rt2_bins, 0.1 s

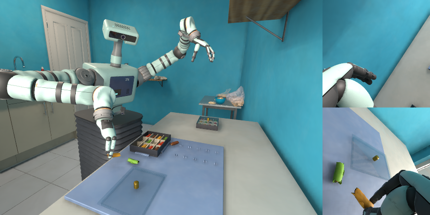R 465 -366 54, -4 -9 -100, 88 -47 0, 2, tips 13 28 105, 13 50 106, 5 37 57. L 561 159 378, 0 0 -100, -100 0 0, 81, tips 13 10 103, 18 -89 104, 3 -90 105. Camera 868 -657 329, -55 80 -24, 82 57 2

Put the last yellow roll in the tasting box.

0 127 137 133 121 133 138 255 128 128 128 128 128 128 128 128 128 128 128 128 128 128 128 0 128 128 128 128 128 128 128 128 128
